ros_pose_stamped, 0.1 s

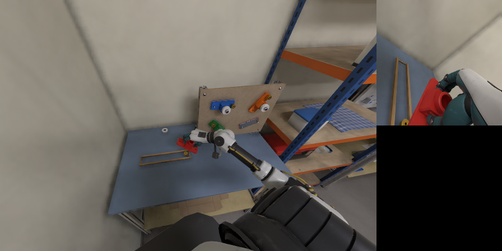R 474 -288 971, 45 20 -87, 61 65 46, 40, tips 15 19 124, 23 74 125, 6 74 125, -10 42 56, -22 41 51. Base. Head -30 42. Camera 68 -44 1544, 64 -37 -67, -50 -87 0
pose: {position: {x: 0.4740, y: -0.2881, z: 0.9706}, orientation: {x: 0.375, y: 0.892, z: 0.184, w: 0.173}}
gripper: {position: 0.0399}
thumb: {thumb_x: 0.0154, thumb_y: 0.0193, thumb_z: 0.1243}
index: {index_x: 0.0231, index_y: 0.0741, index_z: 0.1251}
middle: {middle_x: 0.0059, middle_y: 0.0742, middle_z: 0.1253}
ring: {ring_x: -0.0098, ring_y: 0.0423, ring_z: 0.0561}
little: {little_x: -0.0218, little_y: 0.0410, little_z: 0.0509}
base: {forward: 0.0000, left: 0.0000, turn_left: 0.000}
head: {pan: -0.521, tilt: 0.732}

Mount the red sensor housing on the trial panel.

pose: {position: {x: 0.4716, y: -0.2898, z: 0.9713}, orientation: {x: 0.375, y: 0.891, z: 0.186, w: 0.174}}
gripper: {position: 0.0250}
thumb: {thumb_x: 0.0182, thumb_y: 0.0523, thumb_z: 0.1142}
index: {index_x: 0.0218, index_y: 0.0569, index_z: 0.1212}
middle: {middle_x: 0.0053, middle_y: 0.0566, middle_z: 0.1192}
ring: {ring_x: -0.0099, ring_y: 0.0425, ring_z: 0.0560}
little: {little_x: -0.0210, little_y: 0.0402, little_z: 0.0516}
base: {forward: -0.0072, left: -0.0075, turn_left: -0.091}
